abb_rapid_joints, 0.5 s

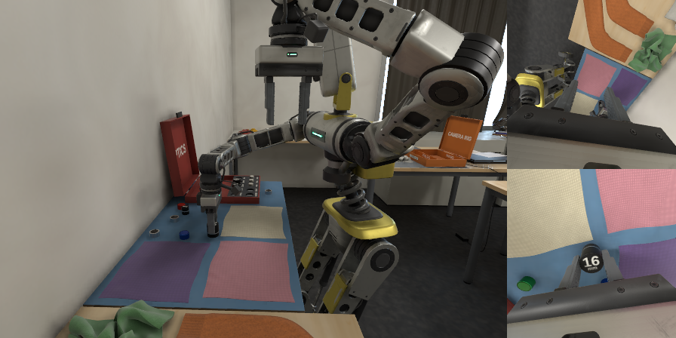R joints 74 9 -83 80 -107 91 -99, 456 12 33, 0 0 -100, 20 98 0, 38. L joints 170 58 -132 98 130 -115 -57, 314 337 412, 0 0 -100, 100 -2 0, 50. Torso joints 418. Base. Camera 461 841 466, -16 -95 -28, -99 17 0
T_ROB_R: MoveAbsJ [73.8,9.3,-82.9,79.7,-106.7,91.2,-99.2], vmax, fine, tool0;
T_ROB_R: g_MoveTo 38.0;
T_ROB_L: MoveAbsJ [169.5,58.1,-131.9,97.8,130.2,-115.1,-57.4], vmax, fine, tool0;
T_ROB_L: g_MoveTo 49.6;
Set_torso [418.1];
Set_base [0.0,0.0,0.0];

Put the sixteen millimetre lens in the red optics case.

T_ROB_R: MoveAbsJ [79.5,10.0,-79.2,82.6,-101.6,97.3,-97.6], vmax, fine, tool0;
T_ROB_R: g_MoveTo 31.9;
Set_base [-0.2,0.0,0.0];
